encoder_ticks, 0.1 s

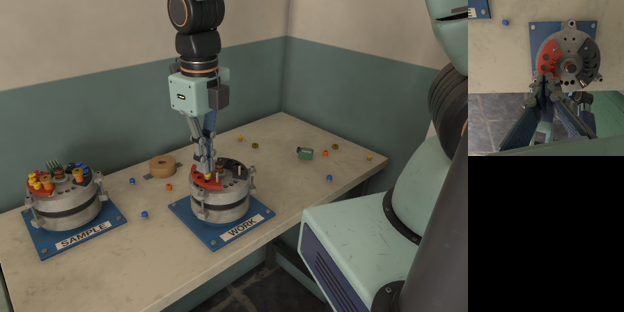R joints -54 22 -20 121 12 38 -10, 352 239 157, 0 0 -100, 59 -81 0, 1. Torso joints 377. Base. Camera -203 349 513, 82 -25 -52, -29 -96 0
1436,2303,1826,3430,2180,2481,1938,1,377,0,0,2048

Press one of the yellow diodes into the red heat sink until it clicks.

1439,2314,1830,3432,2187,2468,1940,0,377,0,0,2048
